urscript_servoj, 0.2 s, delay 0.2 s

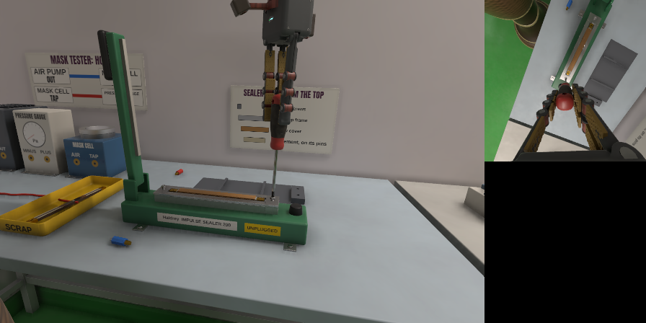R joints 44 10 28 85 0 56 31, 448 -401 249, 0 0 -100, 97 26 0, 31. Torso joints 269. Base. Camera -34 -313 296, 96 -4 -29, -4 -100 3
servoj([0.7693, 0.1663, 0.4943, 1.4920, 0.0069, 0.9860, 0.5367])
rq_move(195)
set_torso([0.269])
set_base([0.000, 0.000, 0.0000])

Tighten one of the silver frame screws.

servoj([0.7695, 0.1591, 0.4990, 1.5051, 0.0068, 0.9681, 1.5498])
rq_move(255)
